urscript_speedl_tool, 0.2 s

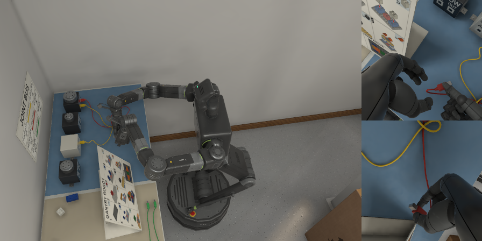R -345 1537 1047, -5 56 -83, 19 82 54, 2, tips 15 35 124, 16 58 125, 6 45 62, -10 43 56, -22 42 51. L -307 1462 995, -17 76 62, 27 -57 77, 31, tips 15 -24 124, 23 -70 125, 6 -70 125, -10 -41 66, -21 -39 60. Base. Camera 1652, 3 79 61, 100 -3 0

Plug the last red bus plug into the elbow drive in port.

speedl(in_tool([-0.004, -0.001, 0.002, 0.00, 0.00, 0.00]), a=5) # right
rq_move(255) # right
set_thumb([0.000, 0.000, 0.000]) # right
set_index([0.000, 0.000, 0.000]) # right
set_middle([0.000, 0.000, 0.000]) # right
set_ring([0.000, 0.000, 0.000]) # right
set_little([0.000, 0.000, 0.000]) # right
speedl(in_tool([0.000, 0.000, 0.000, 0.00, 0.00, 0.00]), a=5) # left
rq_move(172) # left
set_thumb([0.000, 0.000, 0.000]) # left
set_index([0.000, 0.000, 0.000]) # left
set_middle([0.000, 0.000, 0.000]) # left
set_ring([0.000, 0.000, 0.000]) # left
set_little([0.000, 0.000, 0.000]) # left
set_base([0.000, 0.000, 0.00])
